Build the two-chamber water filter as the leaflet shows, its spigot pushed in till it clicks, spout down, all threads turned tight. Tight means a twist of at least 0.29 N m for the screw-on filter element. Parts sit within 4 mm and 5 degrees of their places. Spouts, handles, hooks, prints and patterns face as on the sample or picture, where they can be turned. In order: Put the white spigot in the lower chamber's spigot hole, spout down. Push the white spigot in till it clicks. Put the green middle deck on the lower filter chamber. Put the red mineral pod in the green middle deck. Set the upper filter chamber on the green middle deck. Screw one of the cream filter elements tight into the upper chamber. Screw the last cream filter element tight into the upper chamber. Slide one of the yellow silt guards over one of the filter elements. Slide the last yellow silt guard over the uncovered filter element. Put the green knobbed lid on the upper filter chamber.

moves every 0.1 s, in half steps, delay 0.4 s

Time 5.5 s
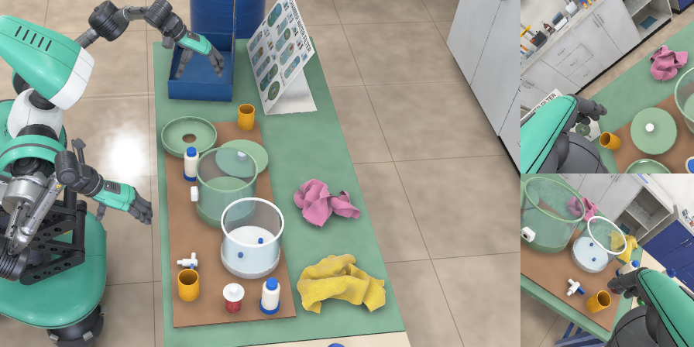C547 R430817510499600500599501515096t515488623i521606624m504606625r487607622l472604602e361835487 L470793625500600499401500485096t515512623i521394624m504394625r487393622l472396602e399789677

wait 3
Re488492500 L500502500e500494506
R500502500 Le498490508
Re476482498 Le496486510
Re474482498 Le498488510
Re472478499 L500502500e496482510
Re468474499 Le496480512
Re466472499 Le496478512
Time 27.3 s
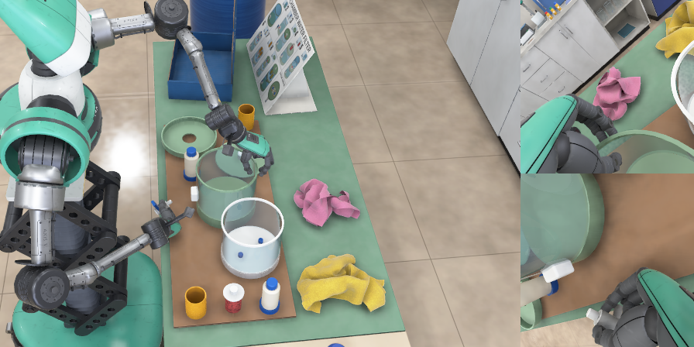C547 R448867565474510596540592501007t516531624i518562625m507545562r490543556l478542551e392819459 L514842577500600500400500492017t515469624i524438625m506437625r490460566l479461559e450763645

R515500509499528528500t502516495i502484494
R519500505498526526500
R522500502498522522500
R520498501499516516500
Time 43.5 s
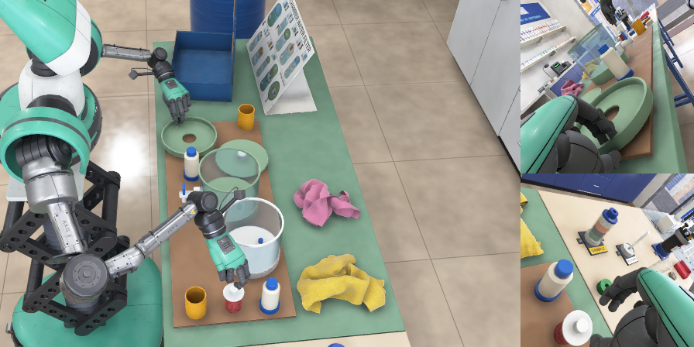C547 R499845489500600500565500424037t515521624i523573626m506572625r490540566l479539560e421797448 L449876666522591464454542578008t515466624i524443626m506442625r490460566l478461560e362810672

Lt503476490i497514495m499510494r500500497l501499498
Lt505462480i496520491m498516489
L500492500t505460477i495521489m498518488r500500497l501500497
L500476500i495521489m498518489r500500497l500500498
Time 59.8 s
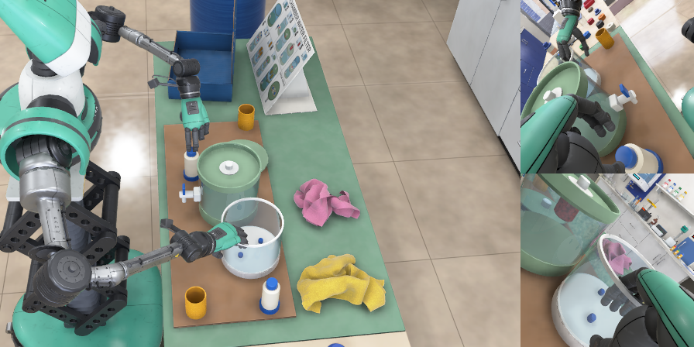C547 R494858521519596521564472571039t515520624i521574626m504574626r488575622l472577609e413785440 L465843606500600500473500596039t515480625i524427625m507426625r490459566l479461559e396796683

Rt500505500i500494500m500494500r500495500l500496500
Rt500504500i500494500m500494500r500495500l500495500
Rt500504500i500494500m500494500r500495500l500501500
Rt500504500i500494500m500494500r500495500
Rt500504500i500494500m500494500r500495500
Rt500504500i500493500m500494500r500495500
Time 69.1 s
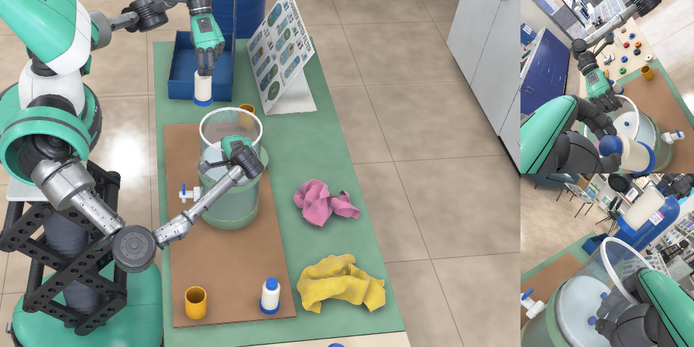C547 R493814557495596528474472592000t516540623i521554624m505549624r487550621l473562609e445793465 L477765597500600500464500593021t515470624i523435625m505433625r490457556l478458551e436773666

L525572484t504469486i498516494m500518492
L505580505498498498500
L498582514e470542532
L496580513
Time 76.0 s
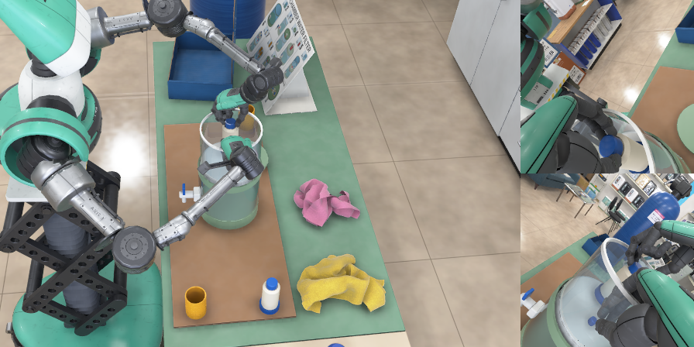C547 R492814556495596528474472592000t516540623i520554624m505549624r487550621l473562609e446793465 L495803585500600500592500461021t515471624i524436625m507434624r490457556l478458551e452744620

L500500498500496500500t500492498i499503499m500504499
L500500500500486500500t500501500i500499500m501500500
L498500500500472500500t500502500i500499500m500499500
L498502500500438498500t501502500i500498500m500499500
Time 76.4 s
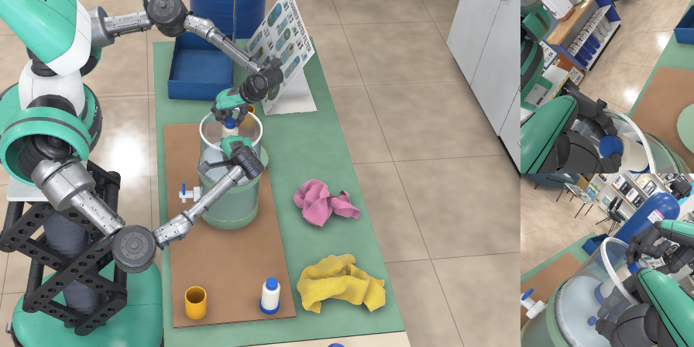C547 R493814556495596528474472592000t516540623i520554624m505549624r487550621l473562609e446793465 L495803585500600500592500461021t514471624i524436625m506433624r490457556l478458551e452744620

L500502500500408498500t501502500i500498500m500498500
L500502502498390500500t501503500i500497500m500497500
L500500502498386500500t500503500i500497500e484512595
L498500502498384500500m500500499r500500501e474516611
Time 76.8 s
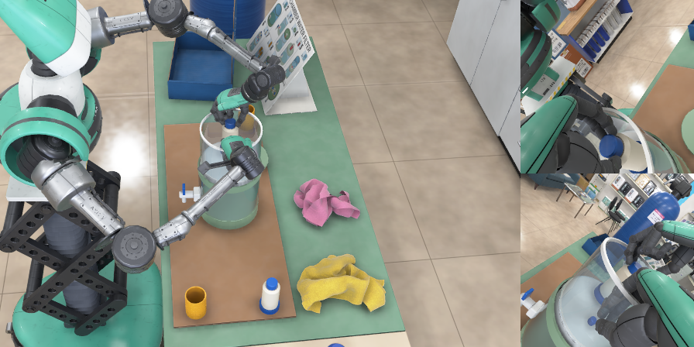C547 R493814556495596528474472592000t516540623i520554624m505549624r487550621l473562609e446793465 L495803585500600500598500481026t514473624i525433625m507431625r490457556l478458551e452746623

L498498500498386500500t500502500i499499500m500501500r500502503l500500503e465524616
L498498500498386498500r500502506l501502505
L500498502498386498500m500500501r500500504l501503504
Rm500490494r502494497 L498498502498386498500i500499501r500500503l501502504e435476589
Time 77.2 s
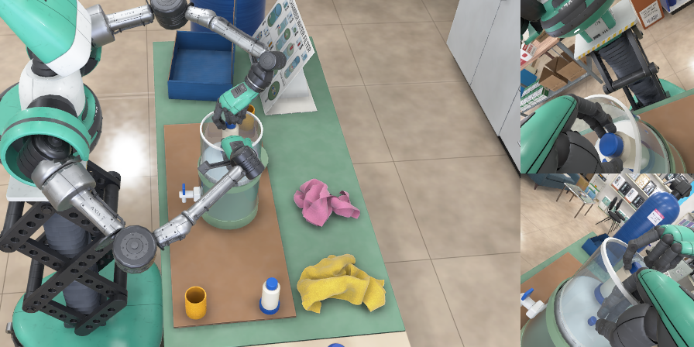C547 R493814557495596528474472592000t516540623i520554624m505549624r487550621l473562609e446793465 L495803585500600501583499556032t514476624i525430625m507429625r490457556l478458551e450748640

L498498502498386498500r500500502l500501504
Rm501491495r501495498 L498498500500390498500r500500502l500500503e440442545
Rm502493496r500496498 L500496500498394498500t501500501r500500502
L500496500498404498500r500500502e455406493
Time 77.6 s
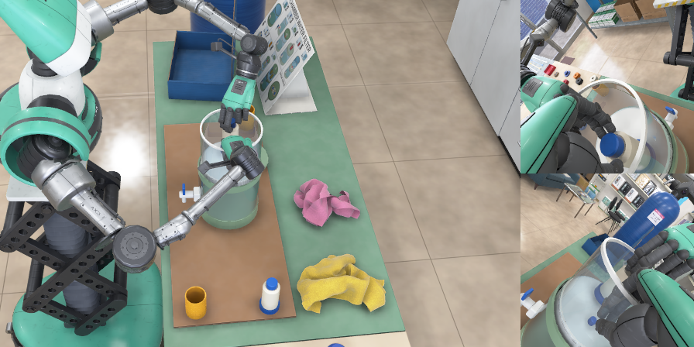C547 R493814557495596528474472592000t516540623i520554624m504549624r488550621l473562609e446793465 L495803585500600501518499598033t514477624i524429625m507429625r490459562l479461556e439748660

Rm500489493r501495498 L498498500500412498500
L498498500500418498500
L498498500500420498500r500501501
L498496502500420500500
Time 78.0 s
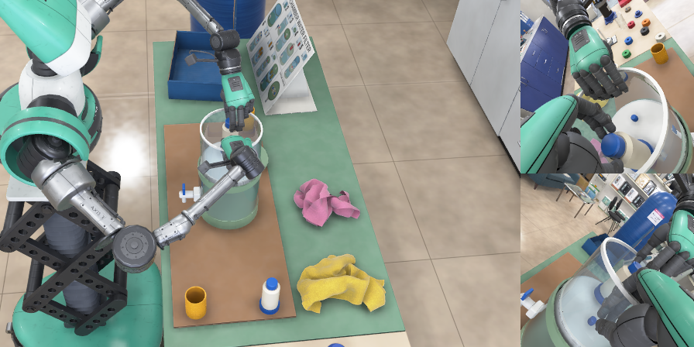C547 R493814557495596528474472592000t516540623i520554624m505549624r488550621l473562609e446793465 L495803585500600500447500585034t515478625i524429626m507429625r490459564l478461559e428734665

L499496504502416500500e481426395
L500498502502406500500e506474436
L502500498500396498500e535514469
L502500498498390498500e558540481
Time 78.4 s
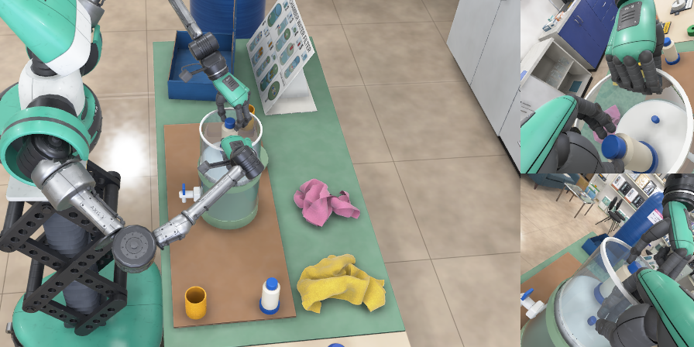C547 R493814557495596528474472592000t516540623i520554624m505549624r489550621l473562608e446792465 L495803585500600500410500544034t515477625i524429626m507429625r490460566l478461559e422712648

L502500498500394498500e563546474
L498500498500430500500t500499499
L498500498502470500500
L498498500m499499500
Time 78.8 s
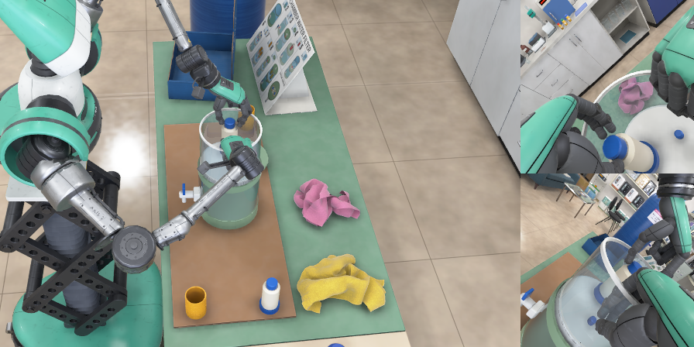C547 R492814556495596528474472592000t516540623i520554624m505549624r489550621l473562609e446793465 L495803585500600500403500477034t515478625i524429626m507429625r490460566l478461559e427711639

hold
Lm499498500
L498500500t500496500i500507499m500504500
L494498497498502502500
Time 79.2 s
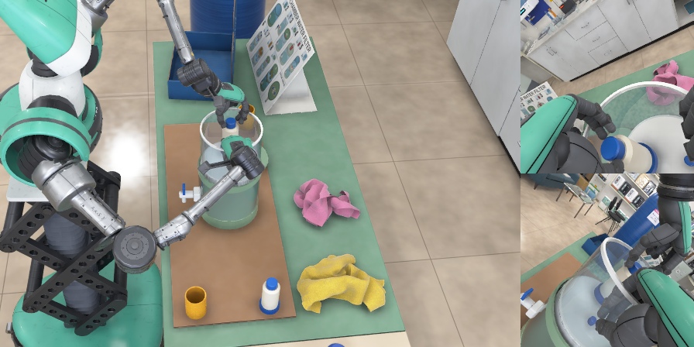C547 R493814556495596528474472592000t516540623i520554624m505549624r489550621l473562609e446793465 L495803585501600501415501448034t515478624i524429626m507430625r490460566l478461559e432715635

L494498497498510502500t500501500m500504500
L496498499500520500500i500504500m500505500
L498500500500544500500t501494499i499502500m500502499e497520554
L498500498500578502500t502478494i498508497m500508496r500499498l501500498
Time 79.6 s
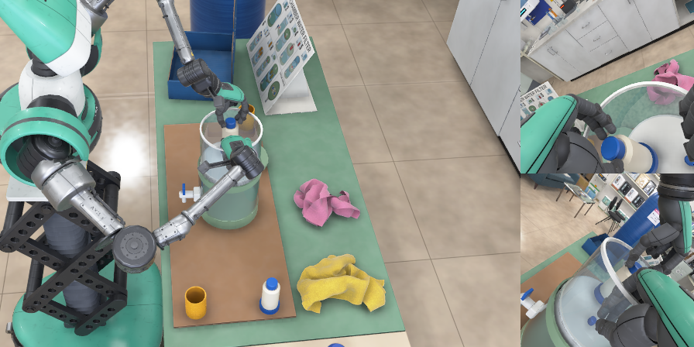C547 R493814557495596528474472592000t516540623i520554624m505549624r489550621l473562608e446793465 L495803585500600500414500448028t515476624i524434625m506433625r490460566l478461559e432715635

L498502500500602502500t504466488i498515495m499513494r500500497e483558617
L498500500498610500500t503468488i498516494m499514494l501499497
L498500500498606500500t502467487i498518493m499516493r500500497
L498500500498598500500t503464484i497520492m500518492r500500497l501500498
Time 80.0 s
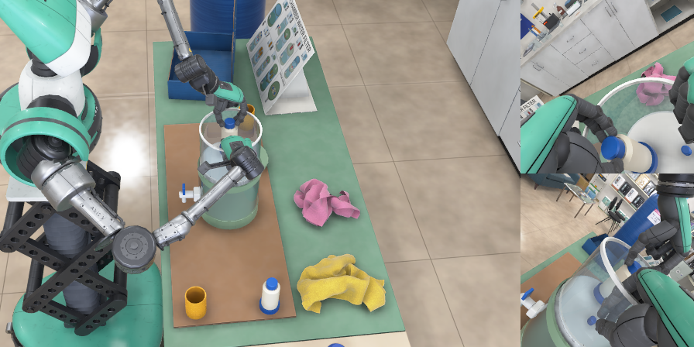C547 R493814556495596528474472592000t516540623i520554624m505549624r489550621l473562609e445792465 L494803584499600500403500477023t516474624i523435625m506436624r490460565l478461559e431718646

L501500496500590500500t503462482i497521492m500519491r500500497l500500498e499576555
L501500496500590500500t503463483i497520493m500518492r500500497l500500498e515602545
L500502498500592500500t503464484i497518493m500517492l500500498e523614532
L498502500498594500500t503466486i497516494m500516493r500499497l500499498e531606511
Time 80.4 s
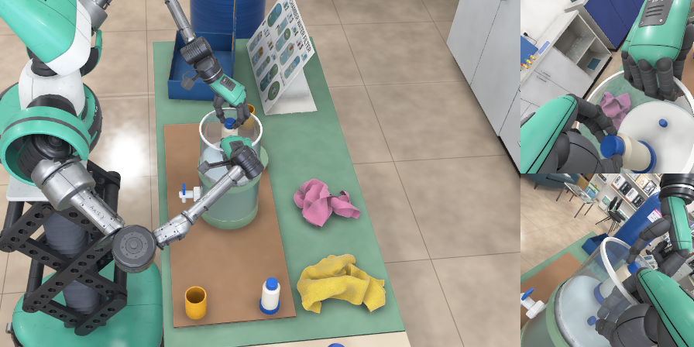C547 R493814557495596528474472592000t516540623i520553624m505549624r489550621l473562609e445793465 L494803585500600500412500547021t516472624i524436625m505436624r490460562l479460556e427730664

L498502500500600502500t503469488i496515495m499514494l500499498
L498502498500608502500t503472490i497513496m499513495
L499502496500614502500t502474491m500512495r500499499l500499499
L497502495500616502500t501475491i498513495m500511495e564524421
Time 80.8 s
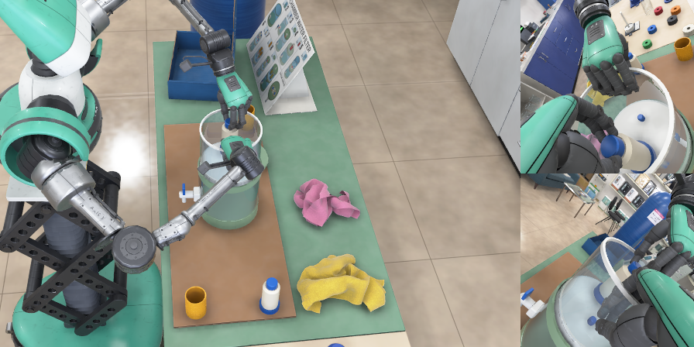C547 R493814556495596528474472592000t516540623i520553624m505549624r489550621l473562608e445793465 L494803585500600500456500590021t515473624i525437625m507436624r490460558l479460553e431750670

L497502495502616500500t501476492i498512496m500511496r500499499
L497502495502616500500m500510496r500499499e560498396
Ri499481490m500490494 L497502495502616502500
L497500495502616502500t500475492r499499499e540488391
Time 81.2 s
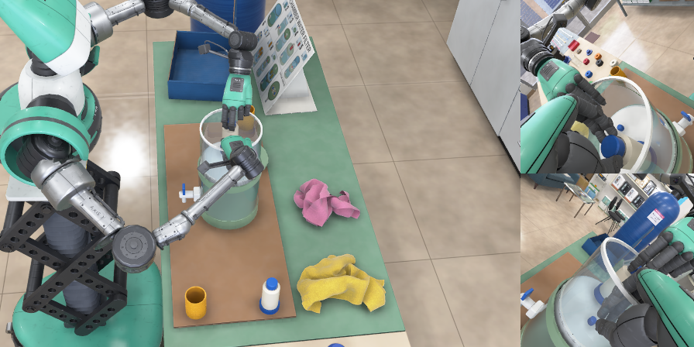C547 R493814557495596528474472592000t516540623i520554624m505549624r489550621l473562609e445792465 L494802585500600500530500595021t516473624i524437625m506436624r490459557l478458551e442759660

Ri499482491m500489493 L496500497502610500500t500474491i498513496m499511496
Ri497484492m499487491 L498500498504606499500e517454410
Ri498483492m499488493e500502500 L498500498504608501500e503420409
Ri500481490m501493496r500495497 L500498500504606501500t499473490i497514495m500511495e494412414
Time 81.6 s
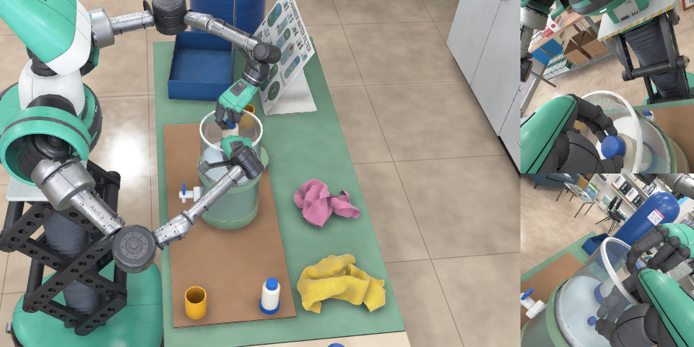C547 R493814556495596528474472592000t517540623i523553624m507549624r489550621l473562609e445792465 L494803585500600498589500546022t516473624i524436625m507437624r490458556l478458551e451759640

Ri502479489 L500498500504574501500
Rm501491495 L500498500504534501500
Ri500481490m502493496 Lt499473490m499512495
Lt500472490i498515495
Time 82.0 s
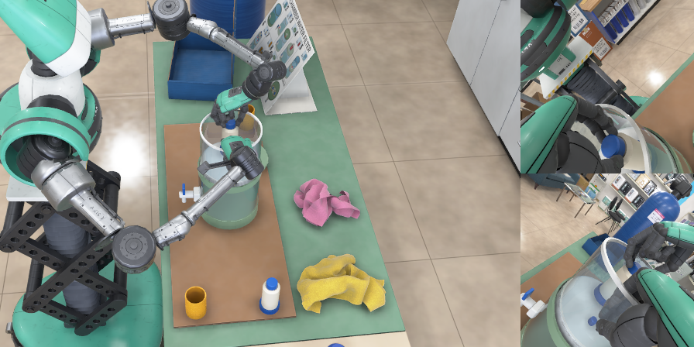C547 R492814556495596528474472592000t515540623i517553624m504549624r489550621l473562609e445793465 L494803585500600498597499474021t517473624i524436625m506437625r489457556l478458551e453747624

Ri499482491m500490494 L498498500
Lm500513494
Rm501491495
Ri498483491m502494497 Lt499474491
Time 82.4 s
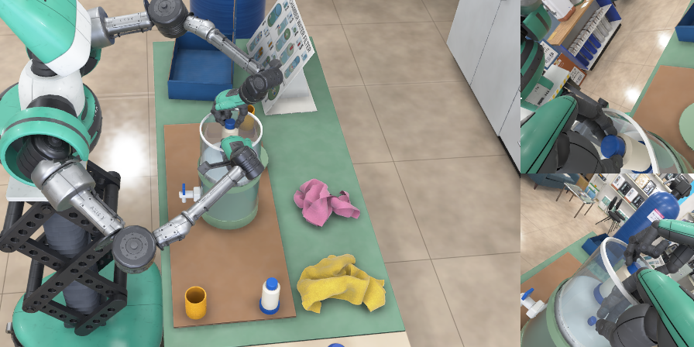C547 R493814556495596528474472592000t515540623i521554624m505549624r488550621l473562609e446792465 L494803585499600499592500460021t516472624i524436625m505436625r489457556l478458551e452745621

hold
Ri498483492m501491495 L500498500502500498500t499485496i498508498m500507498
Ri497484493 L500498500502498498500t500499500i500501500m500501500
Ri499481490m501490494 L500498498502492498500t501501500i500499500m500499500
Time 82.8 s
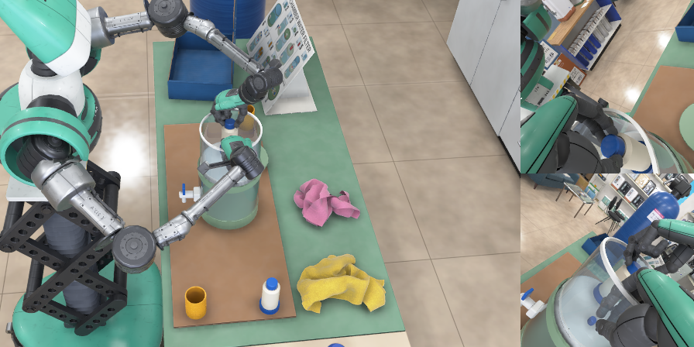C547 R493814556495596528474472592000t516540623i522554624m504549624r488550621l473562609e446792465 L494803585499600499592500460021t516472624i525436625m506436625r489457556l478458551e452745621

Ri500480489m500489493r501494497 L498500498502482498500t500501500i500499500m500499500e498496502
Ri496484492m499488492 L500500500502458498500t500502500i500498500m500499500
Ri498483491m498486490 L500498502502424498500t500502500i500498500m500498500
Ri499481490m499487492 L500500502500398500500t500504500i499495500m500495500r500501502l500501501
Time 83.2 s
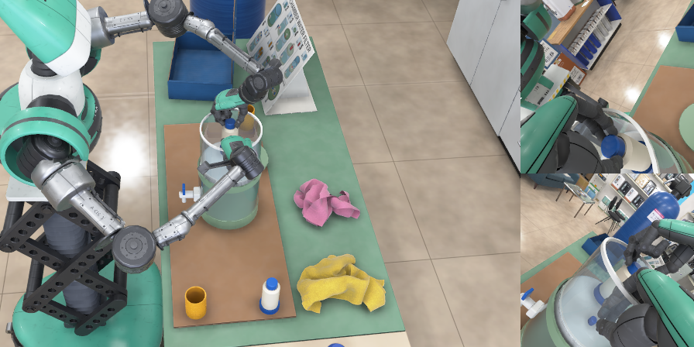C547 R493814556495596528475472593000t516540623i524554624m506549624r488550621l473562609e446792465 L494803585500600499593500462024t516474624i525434626m506435625r489457556l478458551e452745621

Ri500479489m500490493 L498500502500388500500t500503500r500502506l501502505
Ri498482491m500491495 L498500502500386500500t499501500i499498499r500500505l500501503e480510598
L498498502500386500500r500501503l501502503e467516612
Rt496534481i497484492 L498498502498386498500m501500500r500500502l501502503
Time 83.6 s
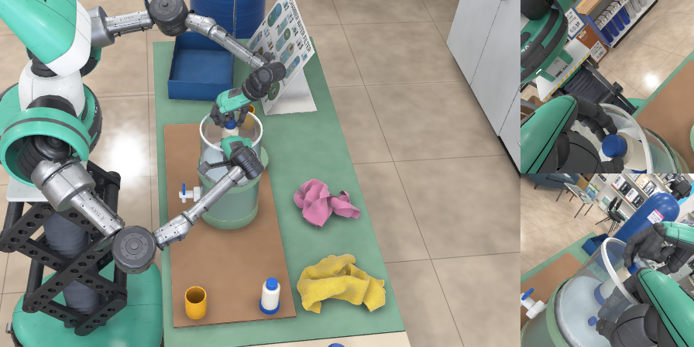C547 R493814556495596528474472592000t515540623i521554624m504549624r488550621l473562609e446793465 L494803584501600500600499508030t516476624i525431626m506432625r489458556l478458551e452746628

Ri496485493m502496498 L498498502498386498500
L498498500498386498500r500500502e436474593
Ri497484492m503494497 L498498500498384500500r500500502l500500501
Rm502492495 L498498502500386498500r500500502l500500501e432444558
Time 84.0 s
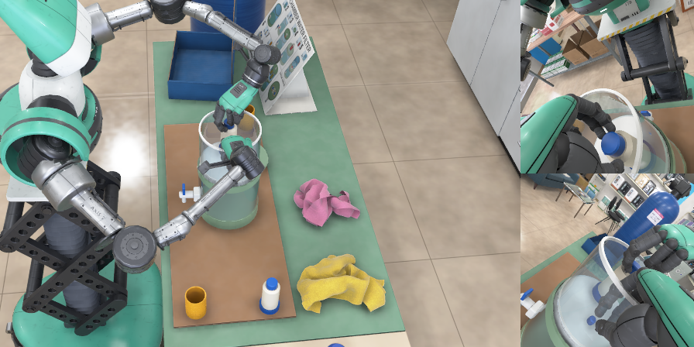C547 R493814556495596528474472592000t515539624i524553624m502549624r488551621l473562609e446793465 L494803585500600501564499576033t515477624i524429625m506429625r490459562l478461556e446748648

Ri495485493m501491495 L498498502500388498500r500500502
Ri493487494m501491494 L496496499500394498500l501499501e444400495
Rt496535481i494486493m501492495 L496498497498402498500
Rt497534482i497482491 L498498500500408498500r500501501
